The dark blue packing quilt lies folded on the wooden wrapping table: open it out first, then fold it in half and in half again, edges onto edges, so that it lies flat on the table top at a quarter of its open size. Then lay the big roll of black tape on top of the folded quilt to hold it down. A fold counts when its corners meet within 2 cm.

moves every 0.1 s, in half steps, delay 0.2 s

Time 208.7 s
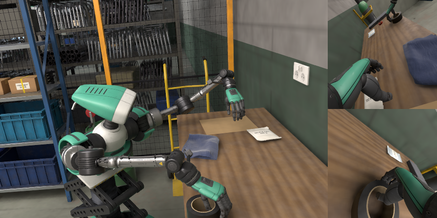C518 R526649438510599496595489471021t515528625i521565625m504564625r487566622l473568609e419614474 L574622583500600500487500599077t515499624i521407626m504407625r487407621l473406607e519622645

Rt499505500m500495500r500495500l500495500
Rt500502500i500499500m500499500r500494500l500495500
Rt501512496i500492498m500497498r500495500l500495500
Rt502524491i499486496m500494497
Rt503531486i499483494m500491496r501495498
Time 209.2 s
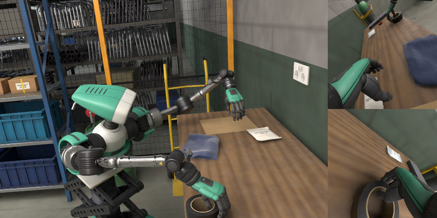C518 R526649438510599496595489471015t515532625i521563626m504561626r487558622l473560609e419614474 L574622583500600500487500599077t515499624i521407626m504407625r487407621l473406607e519622645

Rr501495498
Rt503530486i499482493m501490495l500499500
Rm501490496
hold
hold
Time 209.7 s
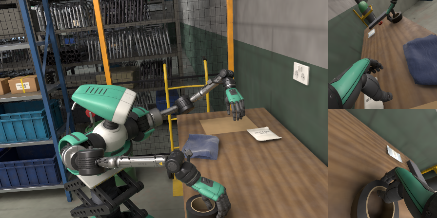C518 R526649438510599496595489471011t516535624i521562626m504560625r487556622l473557609e419614474 L574622583500600500487500599077t515499624i521407626m504407625r487407621l473406607e519622645

R502474512
R503446526
R504426543
R502426557e499456518
R503450574500496500500e492460512
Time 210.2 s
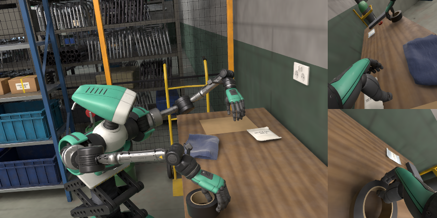C518 R527644441510599496595489471011t517534624i521561625m504559625r488555621l473557609e419611475 L575623583500600500487500599077t515499624i521407626m504407625r487407621l473406607e519623645

R506478587500492500500e484472505
R507492595500488500500e490478503
R505492596500482500500e491482505
R505492596502478499500e497486505
R507494595502476499500t500530486r500498499
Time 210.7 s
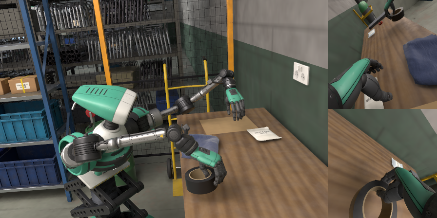C518 R528633464511599496597489478011t517534624i521561625m504559625r488554621l473557609e417603478 L575622583500600500487500599077t515499624i521407626m504407625r487407621l473406607e519623645

R507496595502476499500
R507498595503474500500
R507496595501474502500
R505496596500474500500e515492516
R506496597502476499500
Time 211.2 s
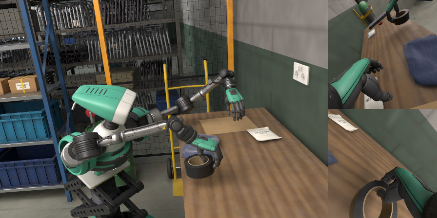C518 R530633490512599500599488500011t516534624i521561625m504559625r487555621l473557609e417601479 L574623583500600500487500599077t515499624i521407626m504407625r487407621l473406607e519623645

R507494595502478499500
R507496595502478499500
R507496595502480499500e526494526
R505498596500484500500
R505496596500488500500
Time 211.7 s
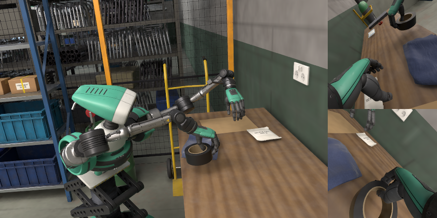C518 R532632516513599503597486522011t516534624i521561625m504559625r487555621l473557609e422600483 L574623583500600500487500599077t515499624i521407626m504407625r487407621l473406607e519623645

R506496597500492500500
R507498595500496500500e527486543
R507502595e523482548
R507506595
R506512590e529504543
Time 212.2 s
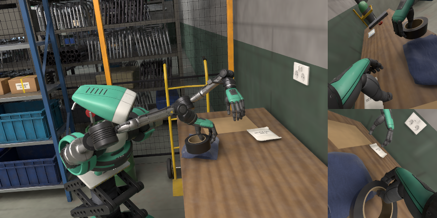C518 R534633542513599504594486530011t516534624i521561625m504559625r487555621l473557609e429597493 L575622583500600500487500599077t515499624i521407626m504407625r487407621l473406607e519623645

R505512583e532518533
R503510562e525522521
R501504540t499530486e518520513
R499500518e509512505
R499498506500498500500e503506500
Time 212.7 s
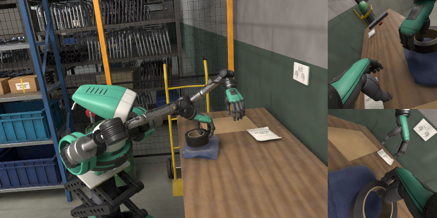C518 R536636563513599504595487530011t516534624i521561625m504559625r487555621l473557609e437598504 L575622584500600500487500599077t515499624i521407626m504407625r487407621l473406607e519623645

Re500500500
hold
R499498498502500499500
R495506497502502490500e490504478
R491512495505502481500e486512460
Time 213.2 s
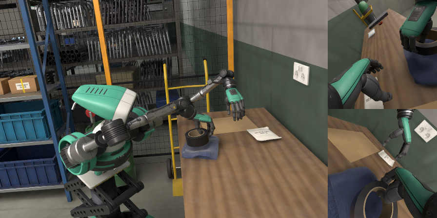C518 R536636564513599504594486531011t516534624i520561625m504559625r487555621l473557609e439600504 L575622583500600500487500599077t515499624i521407626m504407625r487407621l473406607e519623645

R489514496508500478500
R488514497507500479500
R489516499505500483500
R493512501502498490500
R497512500
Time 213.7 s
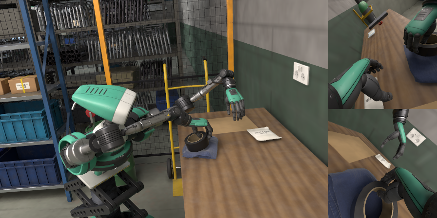C518 R535639563528595509591470529011t515534624i520561625m504559625r487555621l473557609e435601496 L574622583500600500487500599077t515499624i521407626m504407625r487407621l473406607e519623645

R500512500
R503510500499500506500
R507508502498500510500
R507508502496500514500
R505508503496500514500
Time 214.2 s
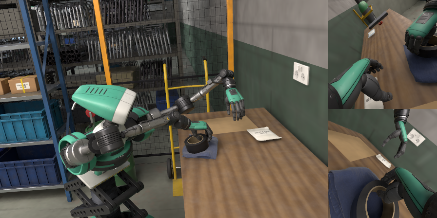C518 R534643564530595510590468529011t515534624i520561625m504559625r487556621l473557609e434603494 L574623584500600500487500599077t515499624i521407626m504407625r487407621l473406607e519623645

R505506503496500514500
R505506503496500511500
hold
R500500500
hold
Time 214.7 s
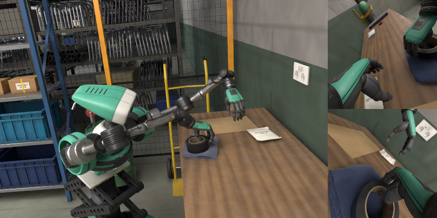C518 R536645564519598506593480530011t515534624i520561625m504559625r487556621l473557609e438604499 L574623583500600500487500599077t515499624i521407626m504407625r487407621l473406607e519623645

hold
R500500500499500506500
R501502502498500510500t500523491i500487495m500493496r500498499
R500502503498500507500t500508498i500496499m500497499r500499500
Rt500499500i500501500m500501500r500501500l500501500
Rt500499500i500501500m500501500r500502500l500502500
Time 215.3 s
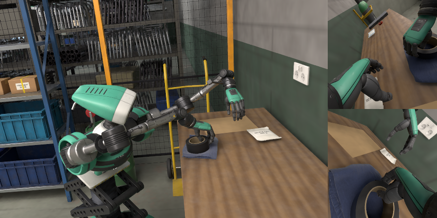C518 R536646564515599505594484530011t515534624i521561625m504559625r487556621l473557609e439605501 L574623583500600500487500599077t515499624i521407626m504407625r487407621l473406607e519623645

Rt500499500i500502500m500502500r500502500l500503500
Rt500498500i500502500m500502500r500503500l500503500
Rt499494500i500505500m500506500r500507500l500507500
Rt499489500i500510500m500510500r500512500l499514500
Rt500489500i500511500m500511500r501510500
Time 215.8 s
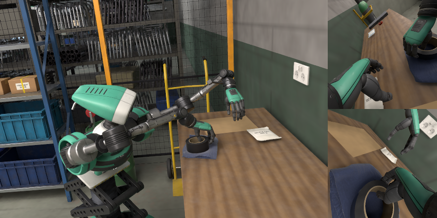C518 R536646564514599505594485530017t516531625i521564626m504562626r487558621l473559609e440605501 L574623584500600500487500599077t515499624i521407626m504407625r487407621l473406607e519623645

Ri500507500r501510500l500511500
Ri500502500r500507500l500506500
hold
hold
hold
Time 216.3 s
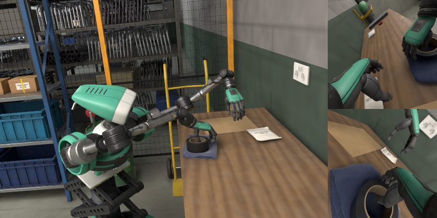C518 R536646564514599505594485530040t515519625i521575626m504574626r488573621l473576609e440605501 L574623583500600500487500599077t515499624i521407626m504407625r487407621l473406607e519623645

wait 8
R497470503
R494438499
R488418492499500498500
R484416477
R476430450497500497500
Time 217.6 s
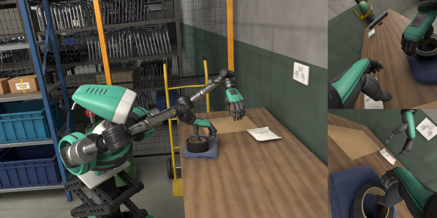C518 R535640564515599505594485530041t515519625i521575626m504574626r487575621l472577609e439603501 L575623583500600500487500599077t515499624i521407626m504407625r487407621l473406607e519623645

R467452427497500497500e457484450
R461468413497500497500e447492437
R460478409497500497500e444498437
R460486409496500498500
R461490410496500498500
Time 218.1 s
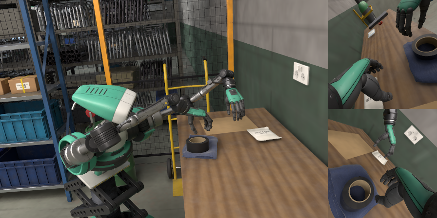C518 R528623550518598503594482530041t515519625i521575626m504574626r487575621l472577609e430599492 L574623583500600500487500599077t515499624i521407626m504407625r487407621l473406607e519623645

R466496419497500497500
R473498434497500497500
R486498463
R496500488
hold
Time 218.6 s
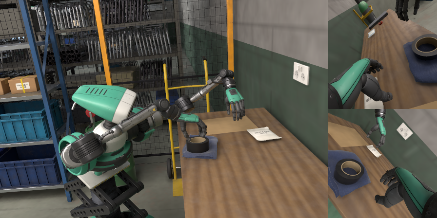C518 R519621529521598500593480531041t515519625i521575626m504574626r487575621l472577609e416602478 L574622583500600500487500599077t515499624i521407626m504407625r487407621l473406607e519623645

hold
R492496478499502498500t500499500i500501500m500501500r500501500l500502500e484496493
R486492450t500493500i500507500m500507500r500507500l500507500e473502483
R481488431500500497500t500489500i500510500m500511500r500511500l501509500e467512475
R480490424499500496500e462518472
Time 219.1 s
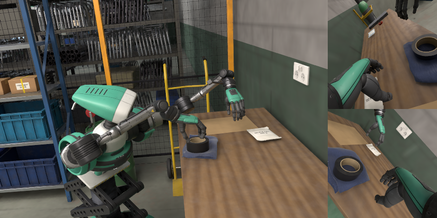C518 R518621524522598499593480531041t515519625i521575626m504575626r487575621l472577609e414602476 L575623584500600500487500599077t515499624i521407626m504407625r487407621l473406607e519623645

R477490421499500496500e459522471
R479490422499500496500l499502500e466520476
R482492430499500496500l499502500e469518481
R485490443e474510487
R491494469500500497500
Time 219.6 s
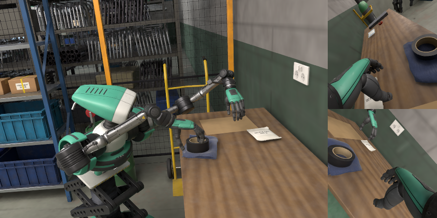C518 R513618504525597498592476531062t515508625i521585626m504585626r487586621l473586609e404607469 L574623584500600500487500599077t515499624i521407626m504407625r487407621l473406607e519623645

R497496490
hold
hold
hold
hold
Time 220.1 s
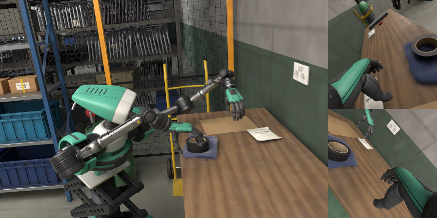C518 R511617496528596499592474531062t515508625i521585626m504585626r487586621l472588609e401609467 L574622584500600500487500599077t515499624i521407626m504407625r487407621l473406607e519623645

hold
hold
hold
hold
hold
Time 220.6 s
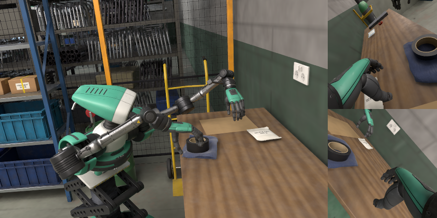C518 R511617496528596498592474531062t515508625i521585626m504585626r487586621l472588609e401609467 L574622583500600500487500599077t515499624i521407626m504407625r487407621l473406607e519623645

hold
hold
hold
hold
hold
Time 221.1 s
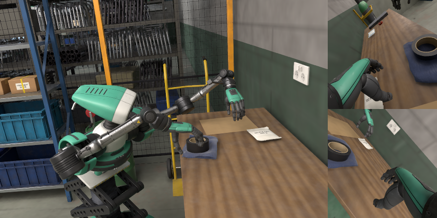C518 R511617496528596498592474531062t515508625i521585626m504585626r487586621l472588609e401609467 L574623583500600500487500599077t515499624i521407626m504407625r487407621l473406607e519623645

done
